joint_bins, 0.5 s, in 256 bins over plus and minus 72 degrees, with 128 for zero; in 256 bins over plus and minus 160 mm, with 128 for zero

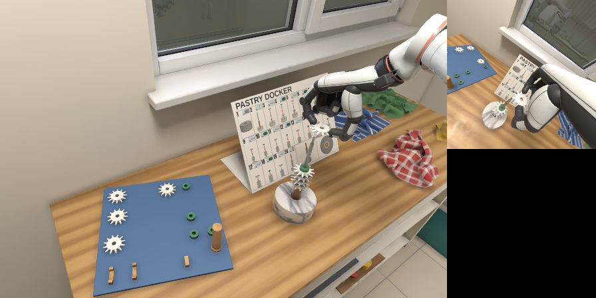R joints 36 20 77 13 80 -85, 635 -254 291, -3 9 -100, 95 31 0, 23, tips 24 36 155, 24 97 157, 9 63 93, -14 60 84, -31 58 76. Torso joints 453. Base. Camera 165 193 725, 71 -28 -65, -33 -94 4

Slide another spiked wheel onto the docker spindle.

126 123 140 133 120 128 15 128 129 128 128 128 128 128 128 128 127 127 128 128 128 128 128 128 128 128
